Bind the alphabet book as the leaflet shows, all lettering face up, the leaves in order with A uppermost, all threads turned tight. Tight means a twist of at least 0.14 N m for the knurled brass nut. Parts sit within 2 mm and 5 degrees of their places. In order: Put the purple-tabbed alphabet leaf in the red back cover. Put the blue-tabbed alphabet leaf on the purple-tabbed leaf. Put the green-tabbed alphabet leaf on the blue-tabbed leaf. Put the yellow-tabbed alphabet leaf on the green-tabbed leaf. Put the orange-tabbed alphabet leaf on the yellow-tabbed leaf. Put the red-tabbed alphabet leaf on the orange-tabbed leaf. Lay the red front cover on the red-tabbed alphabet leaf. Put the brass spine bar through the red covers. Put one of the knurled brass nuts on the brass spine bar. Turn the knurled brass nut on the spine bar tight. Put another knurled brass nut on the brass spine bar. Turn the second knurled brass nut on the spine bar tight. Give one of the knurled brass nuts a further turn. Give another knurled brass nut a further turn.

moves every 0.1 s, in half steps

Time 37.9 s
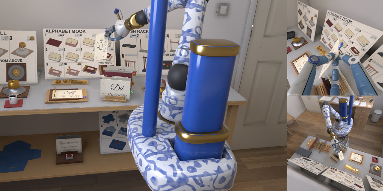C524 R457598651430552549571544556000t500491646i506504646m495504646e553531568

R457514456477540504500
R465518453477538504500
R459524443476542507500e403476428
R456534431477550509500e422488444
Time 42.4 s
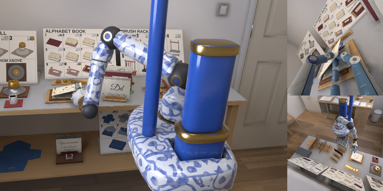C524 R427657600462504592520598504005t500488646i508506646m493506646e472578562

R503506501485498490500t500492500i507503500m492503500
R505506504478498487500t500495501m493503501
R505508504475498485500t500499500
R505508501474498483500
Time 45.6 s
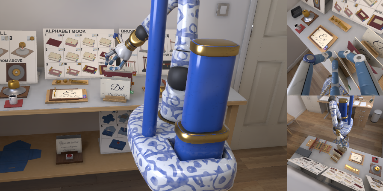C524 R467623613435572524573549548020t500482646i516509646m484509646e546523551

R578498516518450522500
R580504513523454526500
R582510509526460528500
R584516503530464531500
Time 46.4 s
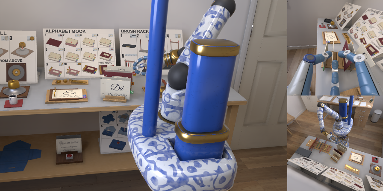C524 R501627613406532507517530594020t500482646i516509646m484509646e586543567

R554540470543486533500
R545546462545490532500
R526552461540492527500
R489556474527494519500
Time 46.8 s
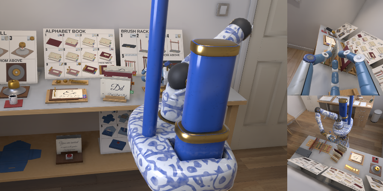C524 R510636605400508506506500600020t500482646i516509646m484509646e606565568

R462552488514498508500
R461538498
R474522499
R487510501
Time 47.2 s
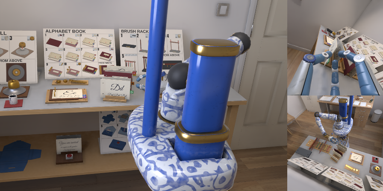C524 R503645604400504506505494600020t500482646i516509646m484509646e608579574

R494504501
hold
hold
R484500500
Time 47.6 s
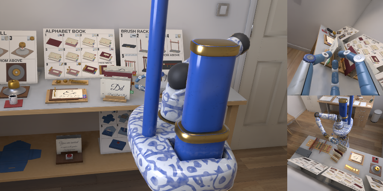C524 R502645604400504506505494600020t500482646i516509646m484509646e608579574

R469500502500498500500t500502500i498499500m502499500
R462500502t500504500i496498500m504498500
R462500502t500504500
R463500501t500504500i496498500m504498500
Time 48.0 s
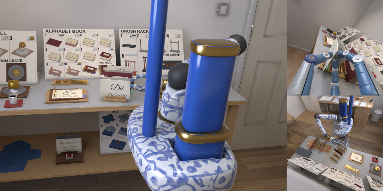C524 R495645605400504505504495600014t500485646i513507646m487508646e606582578

R471502501t500504500i496498500m504497500
R484500500t500504500i496498500m504497500
Rt500504500i496498500m504497500
Rt500501500i496498500m505497500
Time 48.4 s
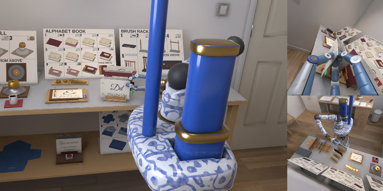C524 R491645605400504505504495600006t500489647i509506647m491506647e605584580

Rt500499500i498499500m505497500
Rt500501499m504498499
Rt500511495i489493493m511493492
Rt500520489i479487483m521487482
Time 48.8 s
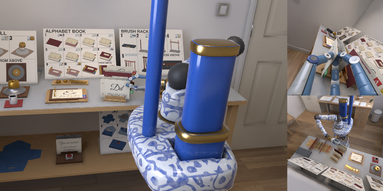C524 R491645605400504505505495600002t500489647i507504647m494504647e605584580

R504500500t500525484i472484475m528483474
R518494499501500497500t500523485i473484477m527484476
R537486499500500493500
R544470499498502480500m526484477
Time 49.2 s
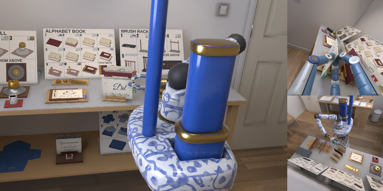C524 R495644605400507505504494600000t500491646i506504645m495504645e606579578

R541456499497502467500
R521448499496502458500
R498446501496502451500
R483448503495502449500
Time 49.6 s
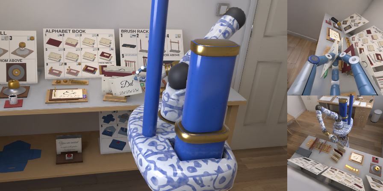C524 R500635605407536506505496600000t500491646i505504645m495504645e592547566

R476454503496502446500
R470460504496500446500
R465466504497500448500
R459474506497502448500
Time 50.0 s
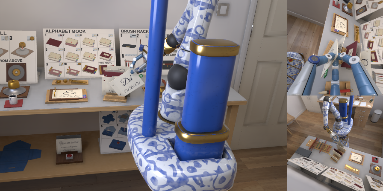C524 R494627605428569504504498600000t500491646i505504645m495504645e560524551

R454480504497502448500
R451486504499502447500
R449494505499502447500
R448504506499502447500
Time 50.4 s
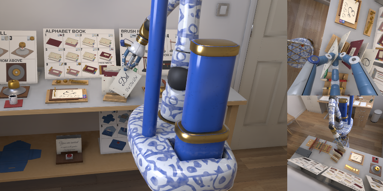C524 R486625605455589502504499600000t500491646i505504645m495504645e545521547

R450512507500502449500
R456518505502502452500
R464522503500502458500
R473520502499502468500
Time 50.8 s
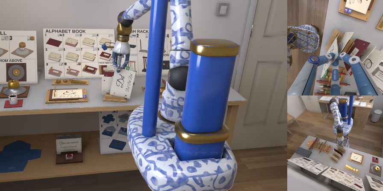C524 R476629606493600501504499600000t500491646i505504645m495504646e534526559

R482516501500502477500
R493510500502500487500
R497504499501500495500t500517490i480488485m521487484
Rt500506497i493496495m508495495
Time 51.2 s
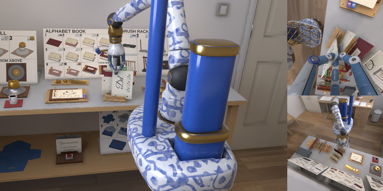C524 R473631607504600501505499600000t500491646i506504645m495504646e529529564

Rt500499500i501500500m499500500
Rt500499500i501500500m499500500
Rt500498500i501500500m499500500
Rt500498499i501501499m498501499
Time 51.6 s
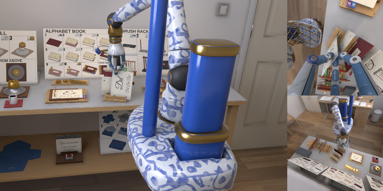C524 R473631607504600501505499600003t500489646i507505646m493505646e529529564

Rt500495499i505503499m494503499
Rt500487500i511506501m488506500
Rt500489501
R504500500500500507500t500494501i508504501m491504501
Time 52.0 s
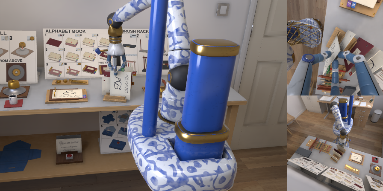C524 R473631607504600501505499600023t500478646i516510646m485510646e529529564

R509502499500500516500
R518500499501500529500i502501500
R521500497500498539500
R527502498500498547500
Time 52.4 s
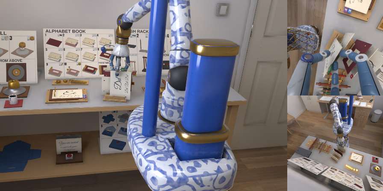C524 R476631606485599502505499600029t500477647i519511646m480511646e536526559

R529504499500498551500
R529506499501500553500e584498496
R529508499501500553500e607516520
R531508500500498554500
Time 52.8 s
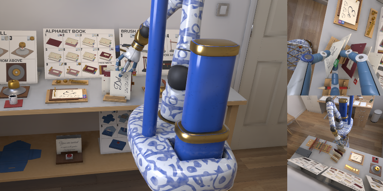C524 R481632606450587503505499600030t500477647i519511646m480511646e554525557

R528508500500498554500
R528508500502500555500
R527510498502500555500t500503500i498499500m502499500
R527510498501498556500t500505500i496498500m504498500
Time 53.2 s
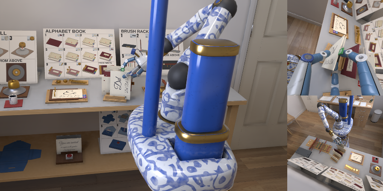C524 R486633606421561505505499600029t500478647i519511646m480511646e589546567

R524512497501498553500t500505500
R521512497501500548500t500505500i496498500m504498500
R519512496500500542500t500505500i496497500m504498500
R513510499501498532500t500505500m504498500
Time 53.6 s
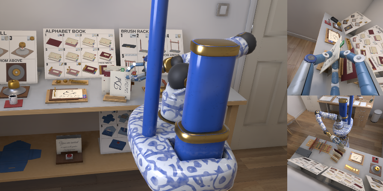C524 R490635606406533505505499600020t500483647i515509646m484509647e614580567

R509506499502498522500t500505500i496497500m504497500
R503504498500500512500t500505500i496498500m504497500
Rt500505500i496498500m504497500
R500500500t500505500i496498500m505498500
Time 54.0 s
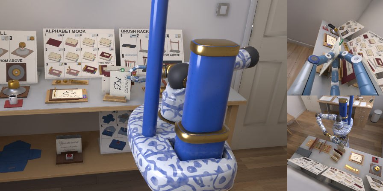C524 R492635606402519505505499600008t500490647i511507647m489506647e617590565

Rt500500499i496497500m501500500
Rt500499499i495497499
Ri495496499
Rt500505498i495496497m506496497
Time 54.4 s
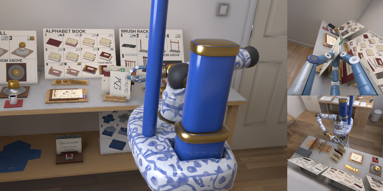C524 R492635606402520505505499600006t500489647i507505647m490506647e617590565

Rt500515492i485491489m517490489
Rt500523486i477485480m526484480
Rt500525484i474484477m527484477
Ri475484478
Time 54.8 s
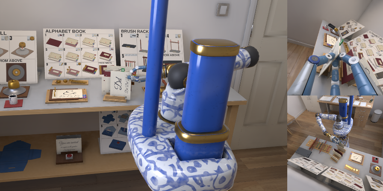C524 R492635606402520505505499600000t500492646i505504645m494504645e617590565

Rt500523485
Ri474484477
Rt500522486
hold
R501500502
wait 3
R500482500
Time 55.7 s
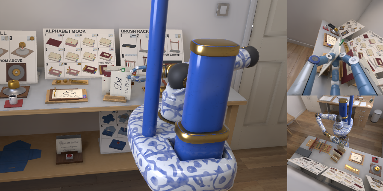C524 R492635606402520505505499600000t500492646i505504645m494504645e617590565

R500460500
R500436500
R500416500
R498400501500500500500
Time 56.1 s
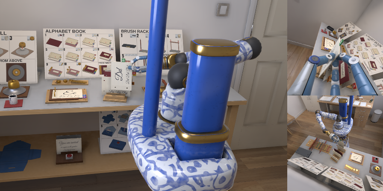C524 R492623606402520505505499600000t500492646i505504645m494504645e616580562

R492398502497500499500
R463432508481506492500
R429476514466512483500
R407510521458518476500
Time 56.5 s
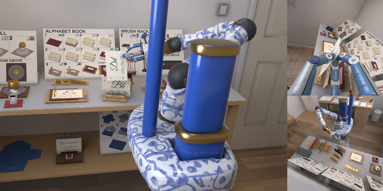C524 R482609608405530505510515598000t500492646i505504645m494504645e607561562

R402526519457524472500
R400528516459530471500
R398524510462536472500
R402516500466542474500
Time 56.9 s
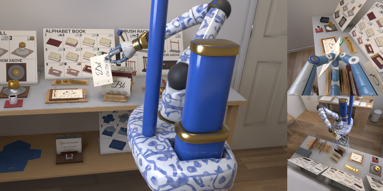C524 R461615611415551512536539585000t500492646i505504645m494504645e581544573

R405508489468546477500
R409500477471550483500
R416494469473552486500
R429490459475552489500
